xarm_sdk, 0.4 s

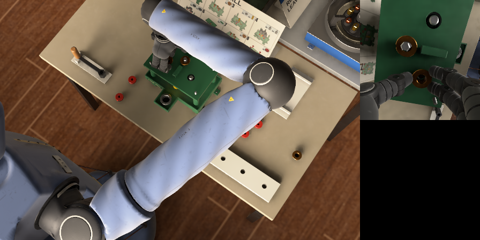R 664 -17 986, -1 0 -100, -99 -14 1, 26, tips 0 -24 176, 15 24 178, -15 24 178. Base. Camera 196 -504 2509, 19 20 -96, 59 -81 -5
arm.set_servo_cartesian([663.8, -17.0, 985.5, 179.4, 0.4, -81.7])
arm.set_gripper_position(143)
arm.move_thumb(0.0, -23.9, 175.8)
arm.move_index(15.2, 24.5, 177.8)
arm.move_middle(-15.2, 23.8, 177.6)
base.move(0.0, 0.0, 0.0)

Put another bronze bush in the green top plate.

arm.set_servo_cartesian([664.2, -17.2, 982.3, 179.5, 0.3, -81.7])
arm.set_gripper_position(61)
arm.move_thumb(0.0, -14.9, 173.8)
arm.move_index(15.2, 15.5, 174.8)
arm.move_middle(-15.2, 17.0, 175.6)
